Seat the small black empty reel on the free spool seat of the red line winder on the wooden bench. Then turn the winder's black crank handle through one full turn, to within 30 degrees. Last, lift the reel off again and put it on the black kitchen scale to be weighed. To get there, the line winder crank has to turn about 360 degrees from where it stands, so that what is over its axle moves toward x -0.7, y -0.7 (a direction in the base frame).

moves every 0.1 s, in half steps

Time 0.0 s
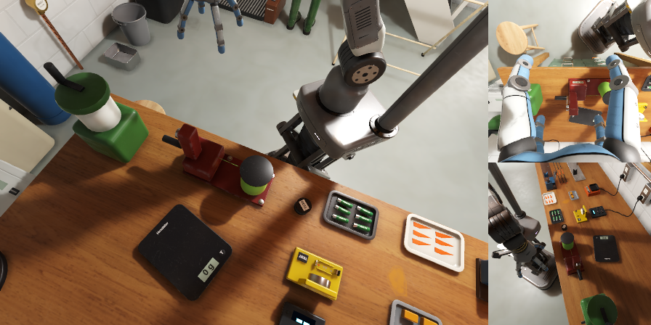C565 R488594384500600499537499407126t500427623i572500623m500572623r428500623e554553386

R502498502t500501500i499500500m500499500r501500500
R508502494t500512500i488500500m500488500r512500500
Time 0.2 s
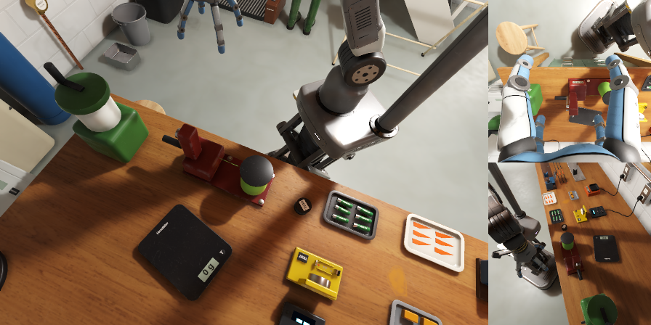C565 R488594384500600499537499407126t500429623i571500623m500571623r429500623e554553386

R519510483500498502500
R534522466500496502500t500510499i490500499m500490499r510500499
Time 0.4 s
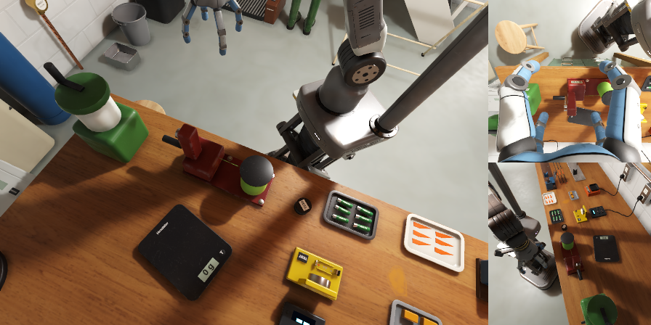C565 R490595381499600499538500407109t500438623i561500624m500561624r439500624e557552385

R547532449500494504500t500507499i490500499m500490499r510500499
R556540436500492504500t500506500i489500500m500489500r511500500
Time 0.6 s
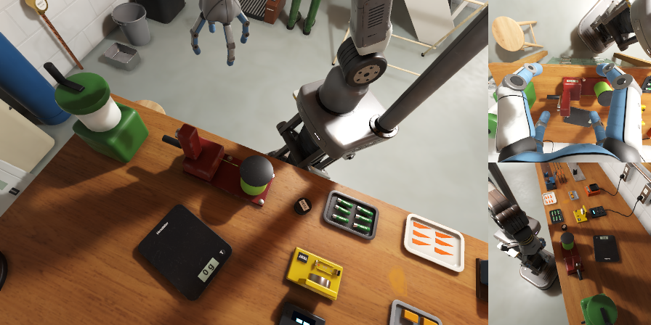C565 R495600375498600500540501408099t500443623i556500623m500556623r444500623e563549383

R560546430500492506500t500505500i495500500m500495500r505500500
R562548428500492506500t500506500i495500500m500495500r505500500
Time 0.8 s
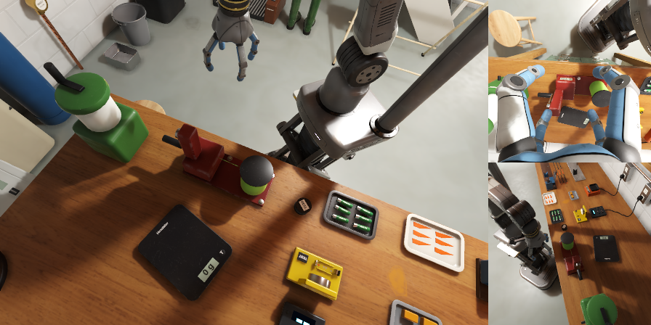C565 R501605367495600500543502410092t500446623i552500623m500552623r448500623e569547382

R562548428500492504500t500507500i496500500m500496500r504500500
R564548428500490504500t500501501i491500500m500491500r509500500
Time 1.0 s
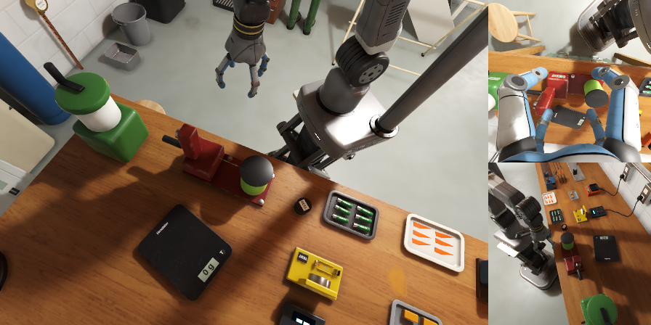C565 R508610359494600501545503411085t500450623i549500623m500549623r451500623e575545381

R562548428500490506500t500515499i471500495m500471495r529500495
R562548428500490506500t500502500i499500500m500499500r501500500
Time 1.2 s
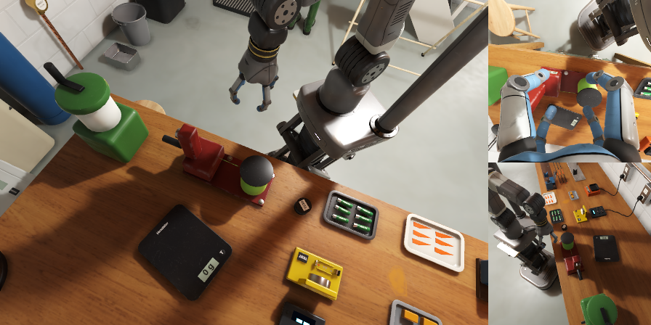C565 R515616351491600501549505413064t500457623i535500622m500535622r465500622e579545381

R562546430500490506500i508500500m500508500r492500500
R562548428500490506500
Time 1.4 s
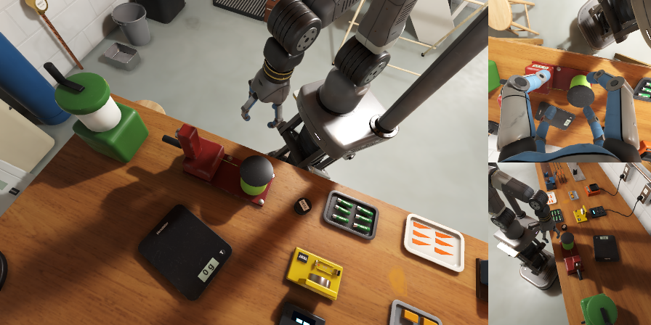C565 R521621343489599501552507415077t500453623i544500623m500544623r456500623e581544381

R560548428500488506500i507500500m500507500r493500500
R560550430498488506500
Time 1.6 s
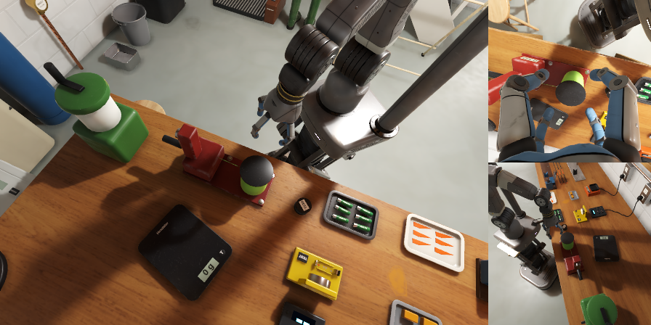C565 R528626335486599501555509417081t500452623i547500623m500547623r453500623e581544379

R560550430498490506500
R560550430500490506500
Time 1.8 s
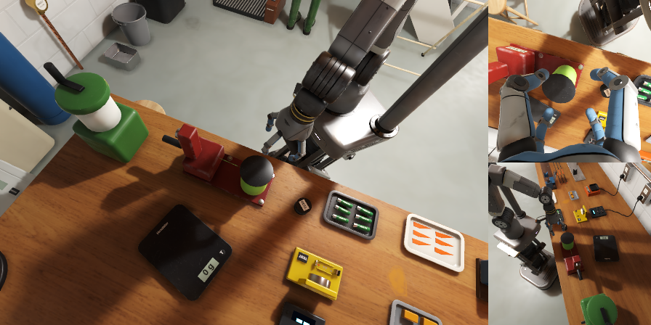C565 R534632327484599501558510419082t500452623i548500623m500548623r452500623e581545376

R558552430500488506500
R558554430500488506500
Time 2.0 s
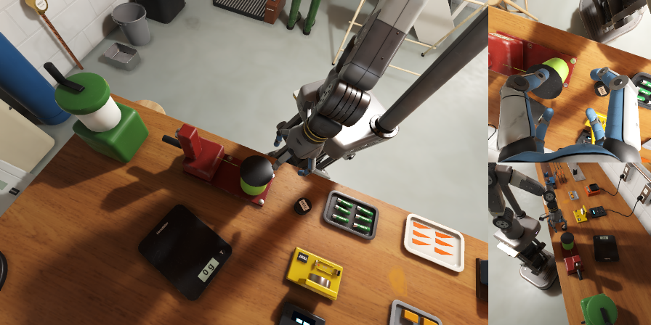C565 R540638319481598501561512422082t500452623i548500623m500548623r452500623e580546371

R558556430500488506500
R556560432498488506500
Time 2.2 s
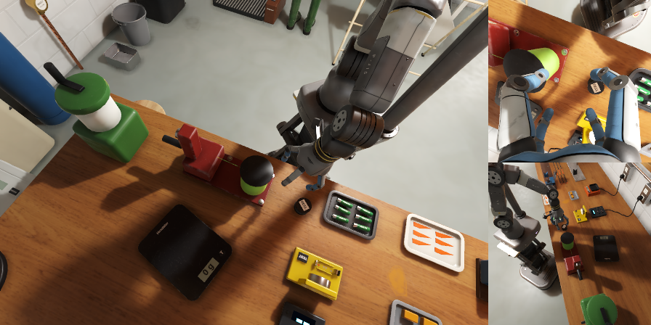C565 R547645311479598501564515425082t500452623i548500623m500548623r452500623e580548365

R554566437498486508500
R547568447500486508500
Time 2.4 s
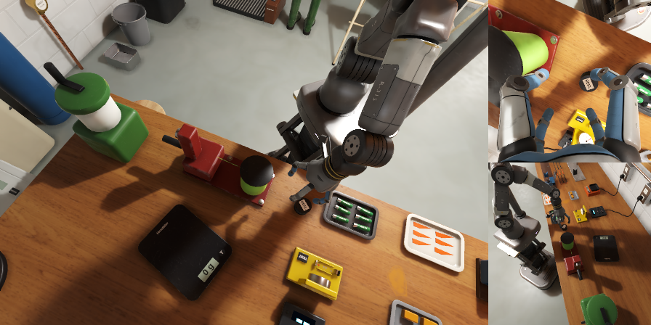C565 R552652305475597500567517428082t500452623i548500623m500548623r452500623e580551357

R535568458500488506500
R522556475498492504500
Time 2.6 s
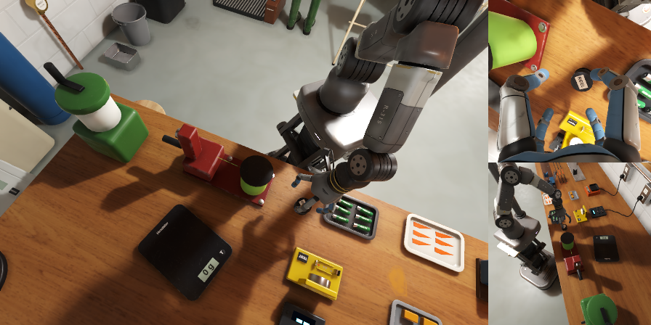C565 R556660300474596500570519431082t500452623i548500623m500548623r452500623e581554350

R511544489498494502500
R504524500500496502500
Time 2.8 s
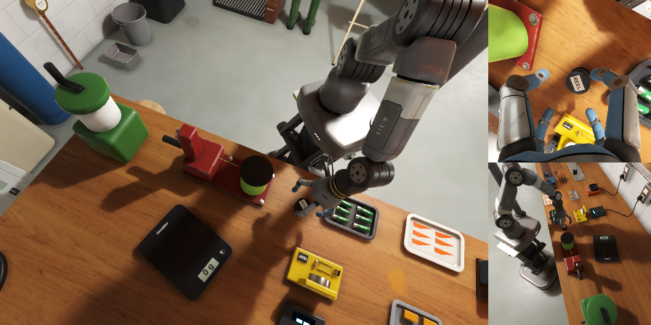C565 R556664299473596499571519432082t500452623i548500623m500548623r452500623e581557346

R500508502
hold
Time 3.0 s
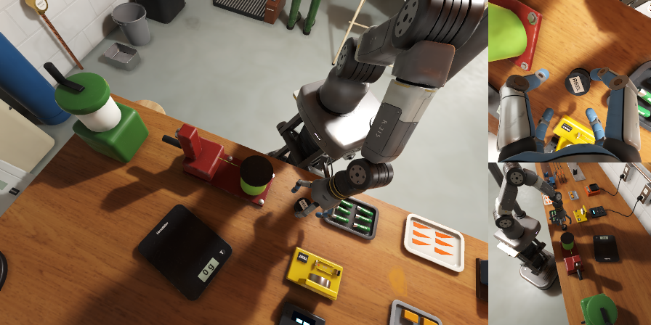C565 R557665299472596499571520432082t500452623i548500623m500548623r452500623e581558345

hold
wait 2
R500496504
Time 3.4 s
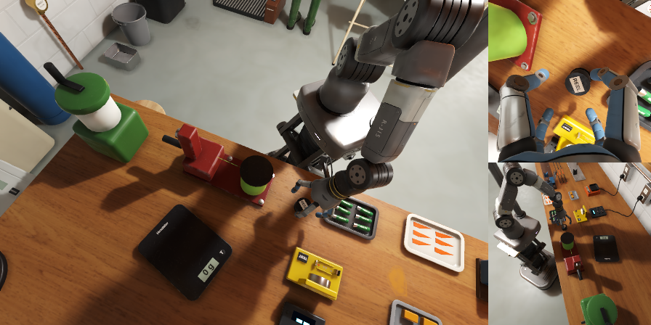C565 R556665299472596499571520432082t500452623i548500623m500548623r452500623e581558345

R500494504
hold
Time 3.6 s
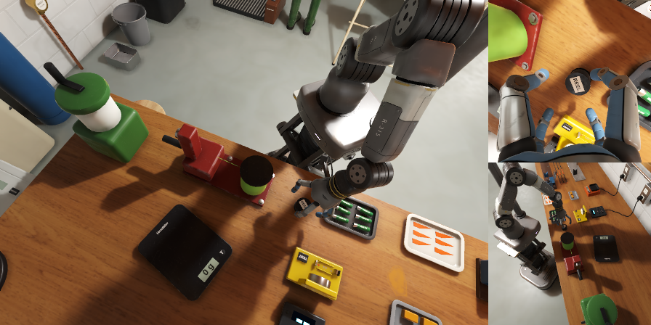C565 R556664300472596499571520432082t500452623i548500623m500548623r452500623e581557345

R500498504
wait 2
R504510502t500505500i495500500m500495500r505500500
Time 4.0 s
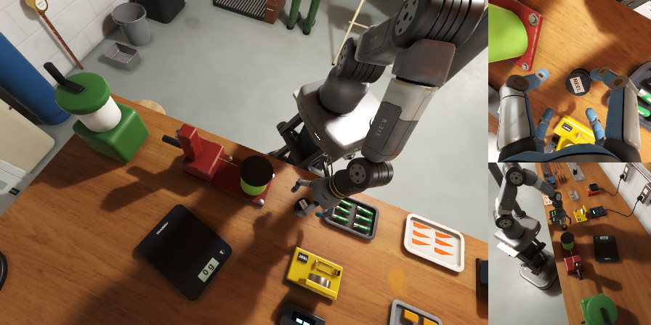C565 R556664300472596499571520432082t500452623i548500623m500548623r452500623e581557345

R506524502
R506536502t500505500i495500500m500495500r505500500
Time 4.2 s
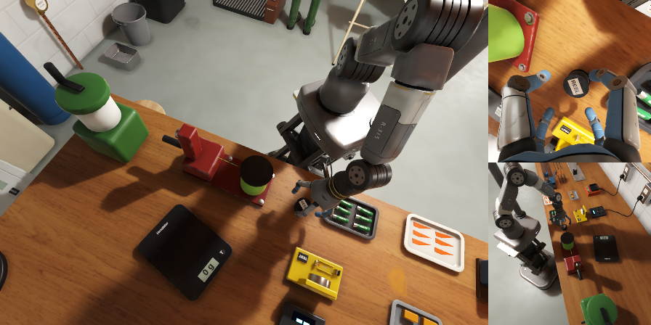C565 R557667300472596499571520432075t500456623i545500623m500545623r455500623e581559343

R504540502t500505500i495500500m500495500r505500500
R502532504t500505500i495500500m500495500r505500500
